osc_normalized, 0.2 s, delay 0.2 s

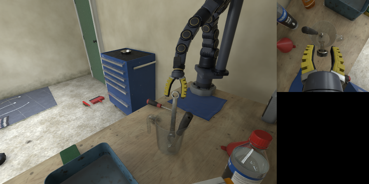R 262 423 225, 16 56 -82, 94 -35 -6, 43. Camera 342 891 496, 12 -87 -49, -99 -10 -6

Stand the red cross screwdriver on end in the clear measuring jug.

[-0.008, -0.036, 0.053, 0.000, 0.000, 0.000, 0.06]
